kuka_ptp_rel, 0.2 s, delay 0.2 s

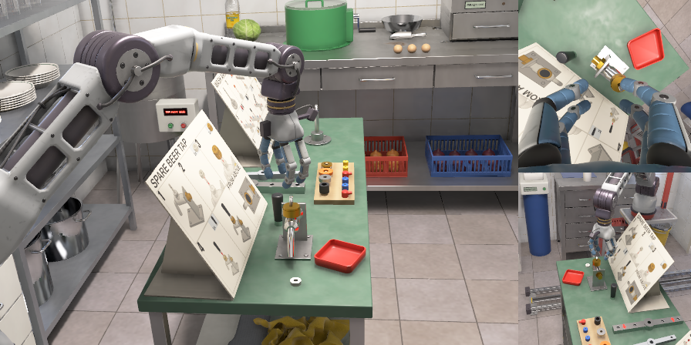R joints 39 49 59 1 72 100, 811 -449 183, 0 1 -100, -76 -65 -1, 45, tips 19 -30 146, 18 31 147, -18 31 147, -18 -31 147. Torso joints 463. Camera -429 -574 754, 90 13 -41, 11 -99 -7

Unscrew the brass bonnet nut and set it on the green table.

PTP_REL {A1 0.59, A2 0.12, A3 2.18, A4 -0.08, A5 -2.15, A6 20.30}
